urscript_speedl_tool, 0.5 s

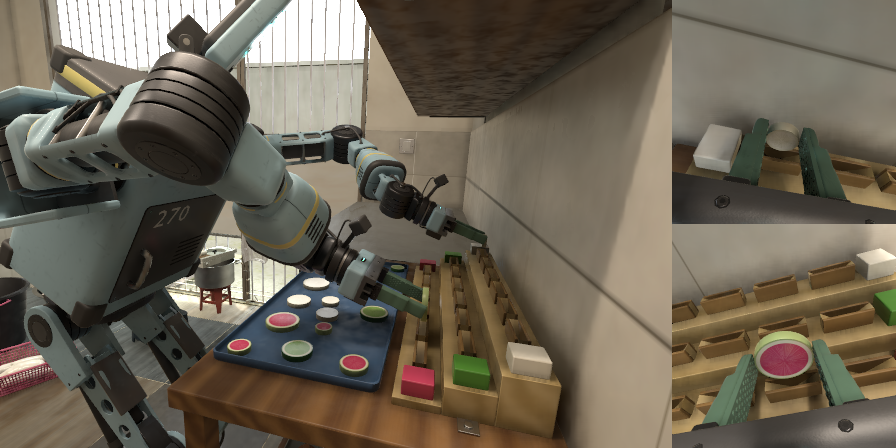R 139 235 528, 91 34 -25, -27 0 -96, 51. L 337 185 788, 90 35 -25, -27 0 -96, 29. Base. Camera 310, 1 21 98, 100 -3 0

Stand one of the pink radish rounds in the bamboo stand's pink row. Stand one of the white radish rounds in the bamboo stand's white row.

speedl(in_tool([-0.044, 0.000, 0.017, 0.00, 0.00, 0.00]), a=5) # right
rq_move(140) # right
speedl(in_tool([-0.039, -0.003, 0.016, 0.00, 0.00, 0.00]), a=5) # left
rq_move(193) # left
set_base([0.000, 0.000, 0.000])
